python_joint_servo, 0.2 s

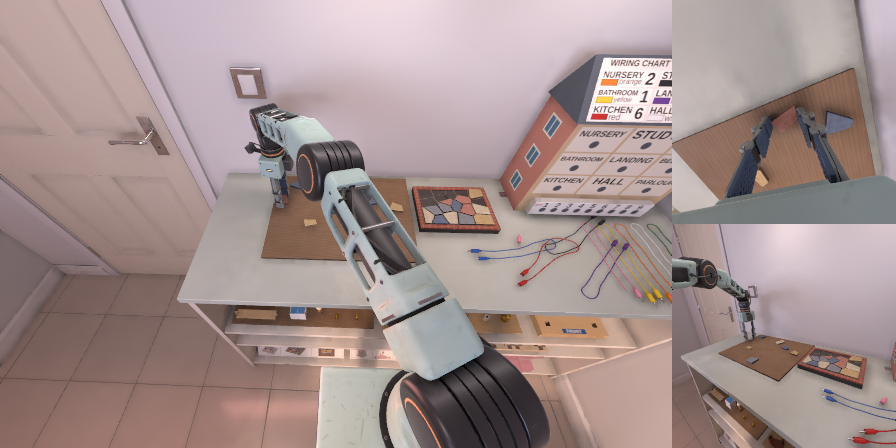R joints -25 77 12 34 -12 70 -50, 644 334 34, 0 0 -100, 99 -14 0, 44. Torso joints 437. Base. Camera -4 137 707, 62 2 -78, 3 -100 0
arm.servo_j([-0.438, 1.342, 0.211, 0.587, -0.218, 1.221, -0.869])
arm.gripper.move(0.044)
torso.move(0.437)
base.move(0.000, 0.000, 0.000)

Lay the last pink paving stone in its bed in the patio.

arm.servo_j([-0.434, 1.328, 0.212, 0.602, -0.217, 1.220, -0.869])
arm.gripper.move(0.040)
